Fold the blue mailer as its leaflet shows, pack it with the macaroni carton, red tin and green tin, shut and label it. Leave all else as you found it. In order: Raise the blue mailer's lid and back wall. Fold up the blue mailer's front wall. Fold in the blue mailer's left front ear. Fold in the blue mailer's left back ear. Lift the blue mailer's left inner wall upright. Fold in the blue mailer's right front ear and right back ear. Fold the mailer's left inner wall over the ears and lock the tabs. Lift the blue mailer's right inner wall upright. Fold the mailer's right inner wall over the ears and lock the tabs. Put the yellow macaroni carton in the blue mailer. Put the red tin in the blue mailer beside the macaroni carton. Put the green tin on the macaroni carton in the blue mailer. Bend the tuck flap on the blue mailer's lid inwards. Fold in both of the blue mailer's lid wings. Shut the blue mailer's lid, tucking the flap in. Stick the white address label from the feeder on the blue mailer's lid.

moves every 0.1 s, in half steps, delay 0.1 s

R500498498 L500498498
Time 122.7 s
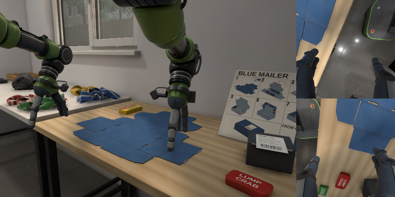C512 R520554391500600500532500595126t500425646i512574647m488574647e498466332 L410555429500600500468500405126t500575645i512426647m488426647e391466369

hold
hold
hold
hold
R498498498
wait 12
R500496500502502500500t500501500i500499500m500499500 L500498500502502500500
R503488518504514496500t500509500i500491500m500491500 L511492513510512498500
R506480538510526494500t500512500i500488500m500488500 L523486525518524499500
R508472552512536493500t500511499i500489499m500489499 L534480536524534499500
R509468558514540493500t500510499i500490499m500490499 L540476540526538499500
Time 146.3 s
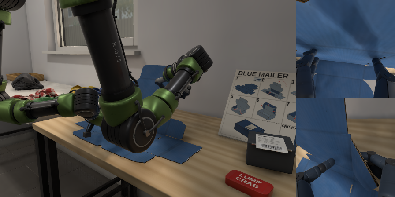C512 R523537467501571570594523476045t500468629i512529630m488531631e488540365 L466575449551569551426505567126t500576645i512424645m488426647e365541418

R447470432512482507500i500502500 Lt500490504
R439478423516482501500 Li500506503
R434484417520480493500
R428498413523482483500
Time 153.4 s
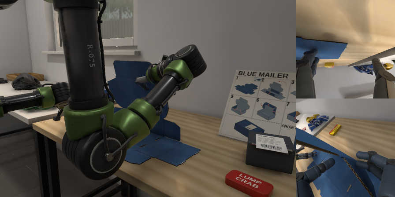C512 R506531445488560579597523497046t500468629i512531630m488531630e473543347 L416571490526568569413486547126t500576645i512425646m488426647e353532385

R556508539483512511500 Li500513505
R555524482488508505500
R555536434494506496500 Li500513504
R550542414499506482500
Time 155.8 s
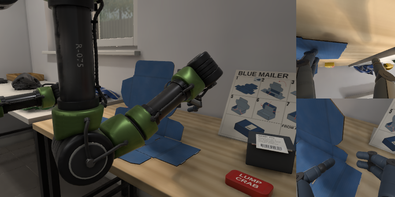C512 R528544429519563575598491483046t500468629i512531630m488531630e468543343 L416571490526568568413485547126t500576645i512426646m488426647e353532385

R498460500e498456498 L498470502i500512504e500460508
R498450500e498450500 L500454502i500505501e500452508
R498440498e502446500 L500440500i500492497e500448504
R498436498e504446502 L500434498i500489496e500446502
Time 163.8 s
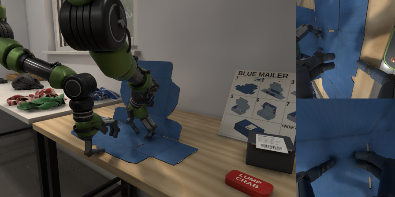C512 R494578449519597516574497433040t500471629i512528630m488529631e474483356 L466574419544574550451567444046t500533629i512470631m488469630e374483418

Rm500500502 L515502517
Rt500490504 L513500515
L511496513t500497502
L509492512
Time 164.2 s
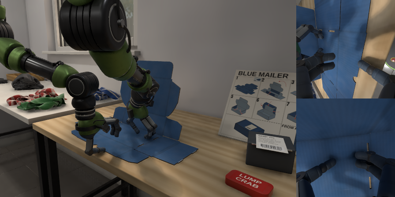C512 R494578449519597516574497433041t500471629i512528630m488528631e474483356 L467573420544575550450566444049t500536629i512470631m488469630e375483418

L510490510t500494501
Rm500502501 L510488510t500492500
L510486510t500490499
L510484510t500488499
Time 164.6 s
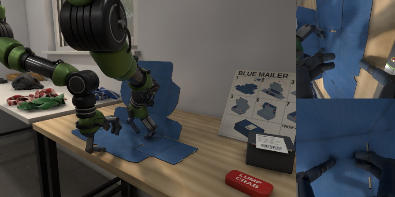C512 R494578449519597516574497433041t500470629i512528630m488528630e474483356 L467572420544575550451566444052t500538631i512470631m488469630e374483418

Rt500491505 L510480510t500488498
Rm500503502 L512478509t500488497
L510474508t500495498
L508474508t500503500
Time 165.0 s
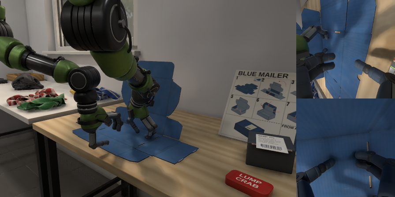C512 R494578450518597517574498433043t500469630i512528630m488529630e474483356 L468569422545574550451567444040t500527629i512470631m488469630e374483418

Rt500493504 L510472510t500505501
L511470513
L511472515t500502500
Rt500494504m500503502 L513474515
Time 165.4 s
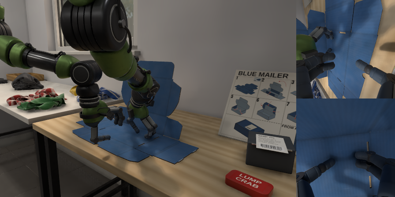C512 R494578450518597517574498433043t500469630i512528630m488528630e474483356 L470564423545574550451567444044t500531630i512470631m488469630e373483418

L513480515t500501500
L513482515
Rt500495504
L502492502
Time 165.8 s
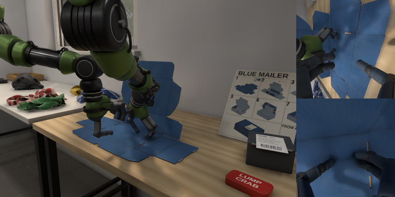C512 R494578450518597517574498433043t500469630i512528630m488529631e474483356 L472560426545574550451567444045t500532630i512470631m488469630e373483417

L489486485
Rt500495504m500503502 L469480475
L435498481
Rt500496504 L402526502
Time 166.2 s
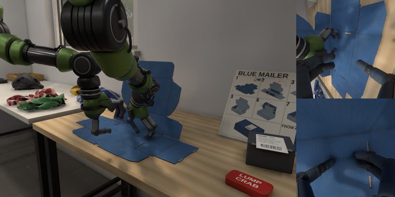C512 R494578450518597517574498433043t500469630i512528630m488529631e474483356 L469558423545574551451567445045t500532630i512470631m488469630e372483418

L388554531
L396564547
Rm500503502 L428552541
L463528522
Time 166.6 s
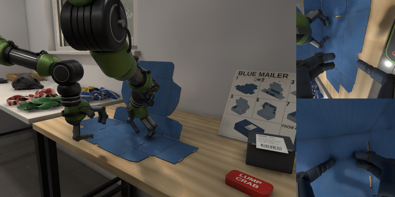C512 R494578450518597517574498433042t500470630i512528630m488529631e474483356 L452566428545574551451567444045t500532630i512470631m488469630e359480419

L490510508
hold
hold
Rt500496503
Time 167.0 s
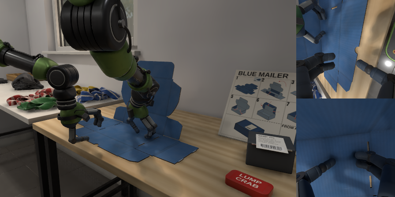C512 R494578450518597517574498433042t500469630i512528630m488529631e474483356 L449568430545574551451567445045t500532630i512470631m488469630e355479418

L517502489
L541506468
L568510447
Rm500502501 L583512436
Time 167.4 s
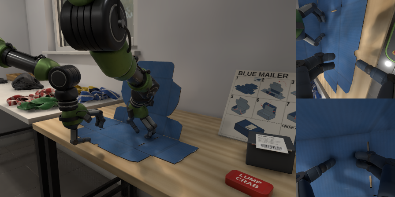C512 R494578450519597517574497433042t500470630i512528630m488529631e474483356 L453569427545574551451568445045t500532630i512470631m488469630e357480419

L573512443
L546508464
Rt500497503
L504500496
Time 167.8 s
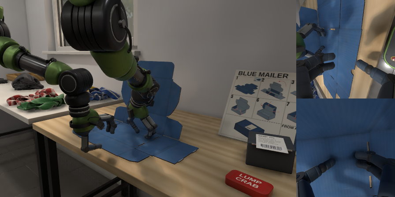C512 R494578450518597517574498433043t500469630i512528630m488529630e474483356 L464570418545574551451568445045t500532630i512470631m488469630e370483419

hold
hold
R499524486 L504514504
Rt500497503 L508528508
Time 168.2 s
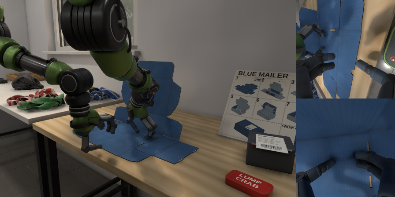C512 R494578450518597517574498433042t500470630i512528630m488529630e474483356 L464570418545574551451568445045t500532630i512470631m488469630e371483419

L513528513
L515516517
L515504519
Rt500498503m500502502 L515502519
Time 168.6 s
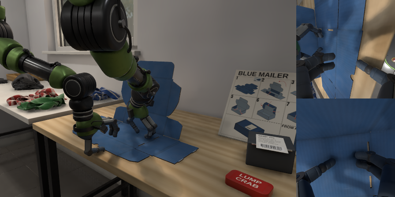C512 R494578450518597517574498433042t500469630i512528630m488529630e474483356 L465574420545574551451568445045t500531629i512470631m488469630e373483418

L517502519
L519502521
L517502519
L515502517502498498500
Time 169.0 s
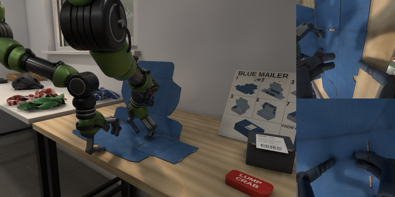C512 R494578450519597517574497433042t500469630i512528630m488529631e474483357 L467574422544575549450566444049t500536629i512470631m488469630e374483417

L513498515t500495501
L513494515t500493501
Rm500502501 L513492513t500492501
L513490513t500490500
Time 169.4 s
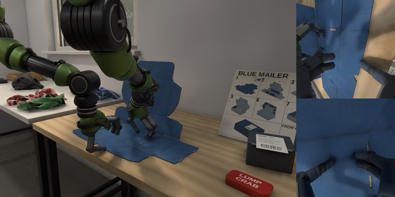C512 R494578450519597517574497432042t500469630i512528630m488529631e474483357 L467573422543576549451565443052t500539630i512470631m488469630e375483417

Rt500499502 L512486511t500488499
Rm500501501 L514484511t500485498
L513480513t500484497
L515478515t500483497
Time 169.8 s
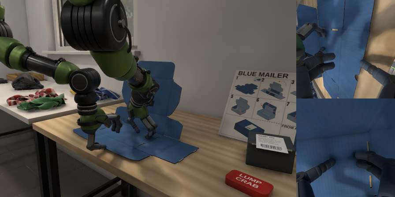C512 R494578451519597517574497432042t500470630i512528630m488529631e474483357 L467571423543575550451566443053t500540631i512470631m488469630e374483417

L517474515t500482496
L519472517t500483496
L521470519t500483496
L515474519t500497499
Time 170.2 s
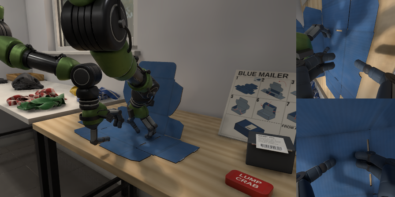C512 R494578451519597517574497432041t500471629i512528630m488529630e474483357 L469566425544575550451567443038t500524628i512470631m488469630e373483417

L513474515t500508502
Rt500497503 L513474515t500510502
L511478513t500508501
L512482511
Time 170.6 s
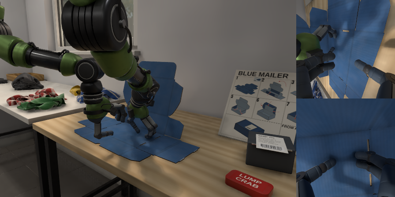C512 R494578451519597517574497432041t500471629i512528630m488529630e474483357 L471562428544574551452567444043t500529629i512470631m488469630e374483417

L508490506
Rt500496503m500500502 L502494502
L487486485
L467478472
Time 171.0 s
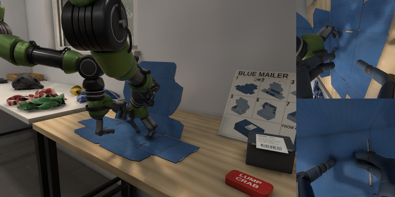C512 R494578451519597517574497432041t500471629i512528630m488529630e474483357 L473560428544574551452567444046t500532629i512470631m488469630e374483416

L433494479
L402522500
L387552529
L394564547
